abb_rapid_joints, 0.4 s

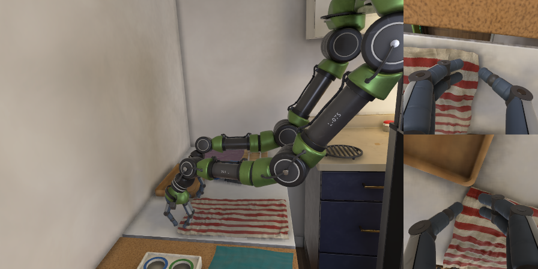R joints -1 24 65 17 -53 152, 679 -181 40, 0 0 -100, -92 -40 0, 23, tips 0 -21 145, 12 20 147, -12 20 146. L joints -19 29 58 -16 -50 -155, 678 39 39, 0 0 -100, 100 0 0, 23, tips 0 20 145, 12 -19 146, -12 -20 146. Torso joints 687. Base. Camera 355 928 644, 22 -94 -27, -97 -21 -9
T_ROB_R: MoveAbsJ [-1.3,24.5,65.4,17.3,-53.3,152.1], vmax, fine, tool0;
T_ROB_R: g_MoveTo 23.4;
T_ROB_R: Set_thumb [0.0,-20.5,145.2];
T_ROB_R: Set_index [11.5,19.9,146.5];
T_ROB_R: Set_middle [-11.5,20.0,146.4];
T_ROB_L: MoveAbsJ [-19.1,29.2,57.6,-16.1,-49.6,-154.6], vmax, fine, tool0;
T_ROB_L: g_MoveTo 22.6;
T_ROB_L: Set_thumb [0.0,20.4,145.0];
T_ROB_L: Set_index [11.5,-19.2,146.2];
T_ROB_L: Set_middle [-11.5,-19.6,146.3];
Set_torso [687.4];
Set_base [0.0,0.0,0.0];

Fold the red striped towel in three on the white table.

T_ROB_R: MoveAbsJ [-1.2,24.9,60.9,18.5,-49.1,150.6], vmax, fine, tool0;
T_ROB_R: Set_thumb [0.0,-20.7,145.2];
T_ROB_R: Set_index [11.5,20.0,146.1];
T_ROB_R: Set_middle [-11.5,20.0,145.9];
T_ROB_L: MoveAbsJ [-19.1,30.1,52.3,-17.3,-45.4,-152.9], vmax, fine, tool0;
T_ROB_L: g_MoveTo 23.3;
T_ROB_L: Set_thumb [0.0,20.8,144.8];
T_ROB_L: Set_index [11.5,-19.7,146.3];
T_ROB_L: Set_middle [-11.5,-19.9,146.2];
Set_base [-0.1,0.0,0.0];
